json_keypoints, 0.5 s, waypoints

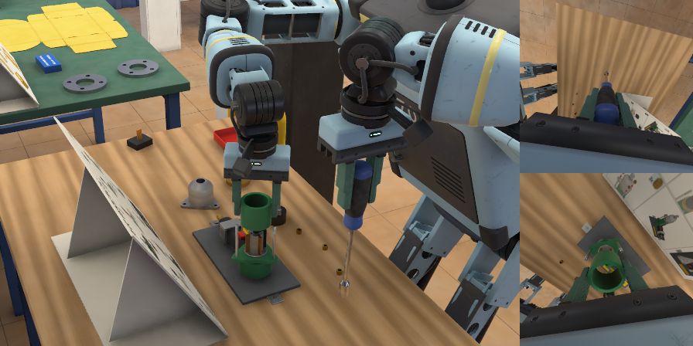R 451 0 151, 0 0 -100, 86 -50 0, 55. L 437 273 334, 1 0 -100, 100 -1 1, 29. Base. Camera 925 925 849, -39 -76 -51, -89 45 2
{"right": {"points": [450.9, 0.6, 271.2, 418.8, 19.3, 151.1, 483.7, -18.5, 151.3]}, "left": {"points": [436.1, 273.6, 454.1, 461.4, 272.7, 334.3, 412.5, 273.3, 333.9]}, "base": [0.0, 0.0, 0.000]}

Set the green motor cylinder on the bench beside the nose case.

{"right": {"points": [466.8, -75.2, 293.7, 438.9, -59.1, 173.7, 495.1, -91.9, 173.8]}, "left": {"points": [435.8, 273.4, 453.8, 446.6, 272.7, 333.9, 426.6, 273.0, 333.8]}}
